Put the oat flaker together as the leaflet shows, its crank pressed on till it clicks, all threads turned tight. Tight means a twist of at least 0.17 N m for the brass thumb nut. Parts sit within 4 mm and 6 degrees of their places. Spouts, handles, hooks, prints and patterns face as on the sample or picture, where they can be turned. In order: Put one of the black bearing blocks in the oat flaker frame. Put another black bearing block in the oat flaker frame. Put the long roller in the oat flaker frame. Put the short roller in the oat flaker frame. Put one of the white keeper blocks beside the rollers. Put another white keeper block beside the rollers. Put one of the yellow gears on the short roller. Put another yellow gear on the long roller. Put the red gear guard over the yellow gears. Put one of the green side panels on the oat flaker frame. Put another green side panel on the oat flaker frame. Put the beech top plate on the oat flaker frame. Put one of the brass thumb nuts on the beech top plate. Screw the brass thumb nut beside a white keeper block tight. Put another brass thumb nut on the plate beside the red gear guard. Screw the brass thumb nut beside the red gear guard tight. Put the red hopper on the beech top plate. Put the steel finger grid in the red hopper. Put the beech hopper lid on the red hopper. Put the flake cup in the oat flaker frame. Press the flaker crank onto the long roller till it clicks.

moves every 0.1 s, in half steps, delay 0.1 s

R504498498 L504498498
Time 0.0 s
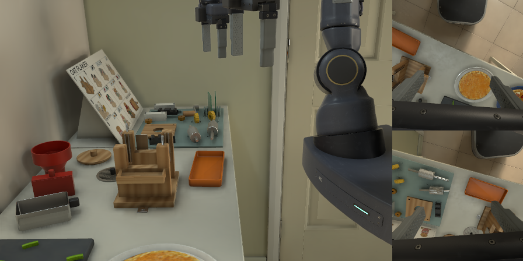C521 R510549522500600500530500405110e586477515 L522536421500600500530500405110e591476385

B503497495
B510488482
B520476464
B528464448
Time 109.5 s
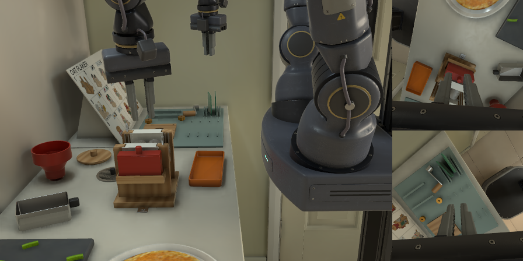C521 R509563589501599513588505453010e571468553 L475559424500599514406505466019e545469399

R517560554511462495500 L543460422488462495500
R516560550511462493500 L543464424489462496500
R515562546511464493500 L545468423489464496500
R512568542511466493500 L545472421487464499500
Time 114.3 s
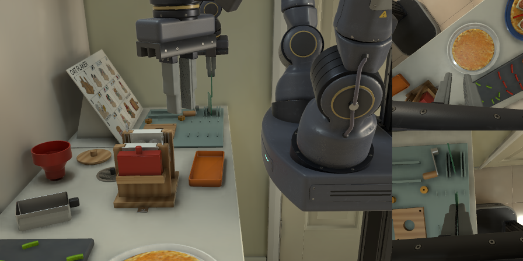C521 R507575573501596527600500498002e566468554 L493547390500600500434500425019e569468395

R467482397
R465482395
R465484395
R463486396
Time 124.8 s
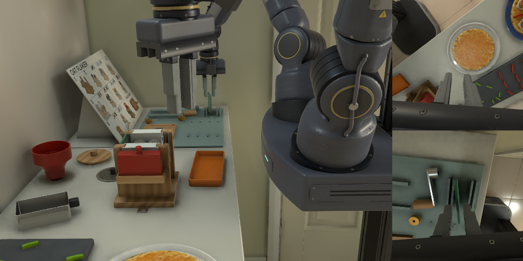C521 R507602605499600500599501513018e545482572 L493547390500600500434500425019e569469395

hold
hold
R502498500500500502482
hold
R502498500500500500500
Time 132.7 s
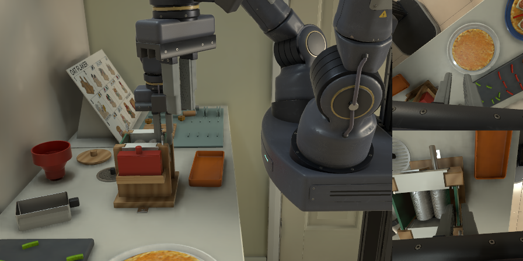C521 R479588460500600500600500496012e513484515 L493547390500600500434500425019e569468395

R497462530500506500500
R493462557500514500538
R490476578500526500500
R490492587500534500500
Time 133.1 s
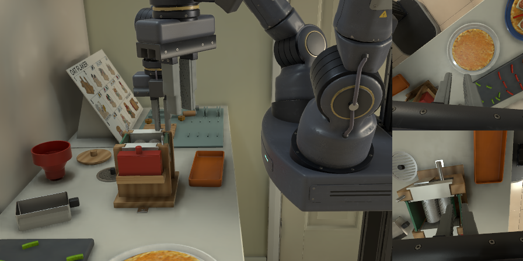C521 R477581470500600500599500486012e518480522 L493547390500600500434500425019e569468395

R488502589500542500500
R488506587500544500500
R489508583500544500500
R489510583500544500500
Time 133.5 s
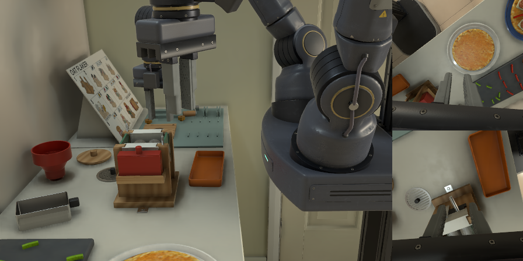C521 R474582488500600500590500457051e521477531 L493547390500600500434500425019e569468395

R489512583500544500500
R488514585500546500500
R487514583500546502500
R489514581500544500500
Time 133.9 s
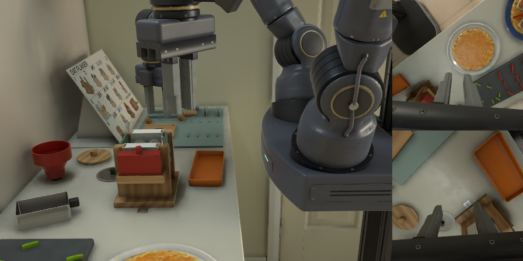C521 R471585505500600500572500430050e524477537 L493547390500600500434500425019e569468395

R489516581500544500500
R489518583500544500500
R490520580500544502500
R489522581500544500500
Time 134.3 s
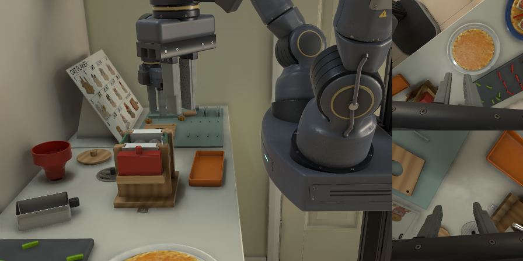C521 R469589522500600500546500411050e524478541 L493547390500600500434500425019e569468395

R488524579500544500500
R490526577502544500500
R490532578502544500500
R489538575500542502500
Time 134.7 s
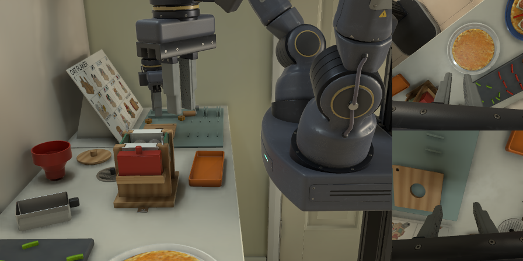C521 R466595538500600500516500401050e521481545 L493547390500600500434500425019e569468395

R490552570500534502500
R491560558500524500500
R496554534500512500500
R501538514
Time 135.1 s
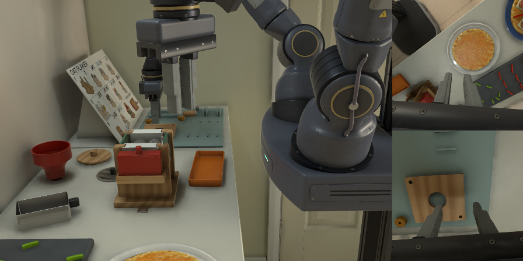C521 R464606550500600500497500400050e514487549 L493547390500600500434500425019e569468395

R502518501
hold
hold
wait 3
R501498498
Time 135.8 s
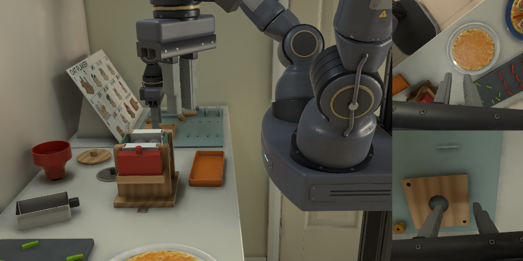C521 R464609550500600500497500400050e513488549 L493547390500600500434500425019e569468395

hold
hold
hold
R500506500
R500516500
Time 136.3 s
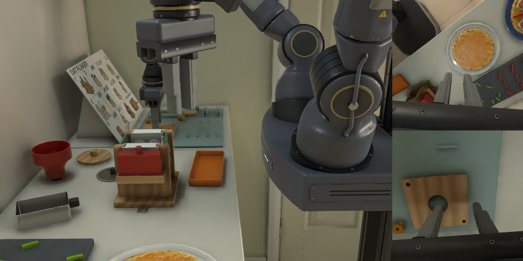C521 R464609550500600500497500400050e513489549 L493547390500600500434500425019e569468395

R500530502
R500540502
R500536502
R502524500
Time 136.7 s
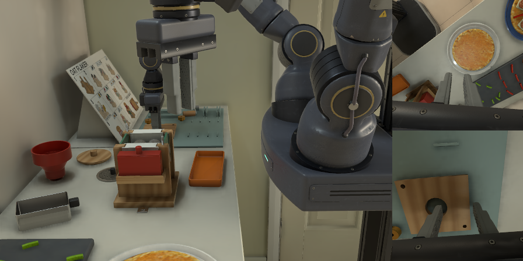C521 R464616550500600500497500400050e508493549 L493547390500600500434500425019e569468395

R502510500
hold
hold
R502498500500500500487
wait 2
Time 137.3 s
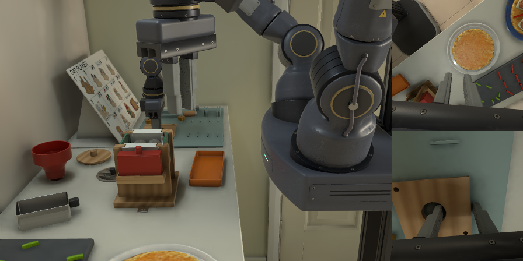C521 R464618550500600500497500400050e508494549 L493547390500600500434500425019e569468395

hold
hold
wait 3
R502484501
R502466500
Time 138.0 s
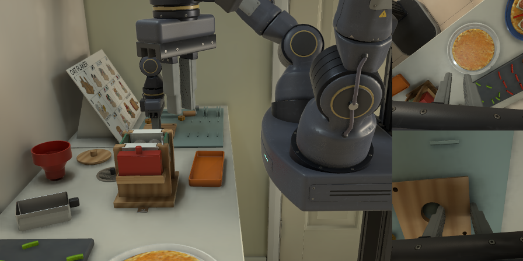C521 R464618550500600500497500400040e508493549 L493547390500600500434500425019e569468395

R503440487500492500500
R506422472500484500500
R508418455500472500500
R509430444500462500500
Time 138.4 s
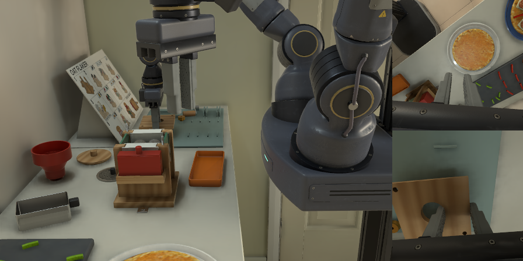C521 R464605546500600500505500400040e516485547 L493547390500600500434500425019e569468395

R511440434500456500500
R510446432500456500500
R511452427500456500500
R513456425500456500500
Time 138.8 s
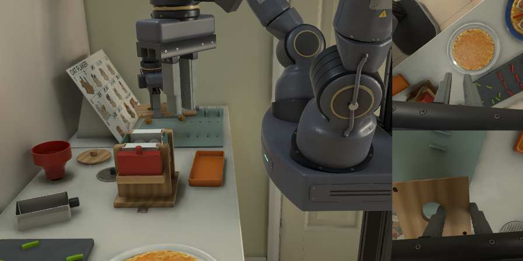C521 R466593533500600500535500406040e522479544 L493547390500600500434500425019e569468395

R512460423500456500500
R512462421500456500500
R514466421500456500500
R514468423500458500500
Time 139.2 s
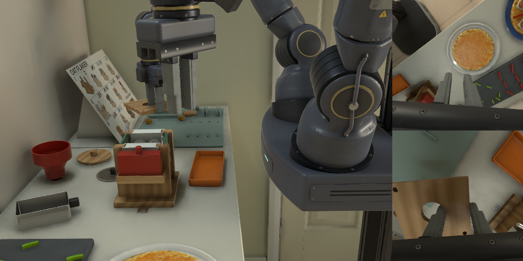C521 R468585516500600500562500422040e525477540 L493547390500600500434500425019e569468395

R513470419500456500500
R512474421500458500500
R513474419500456498500
R513476419500456498500
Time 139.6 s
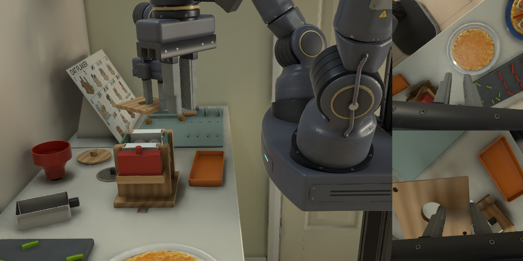C521 R471579500500600500583500445040e524476535 L493547390500600500434500425019e569468395

R513478419500456500500
R515482416498456500500
R514484414498458500500
R514488412500458500500
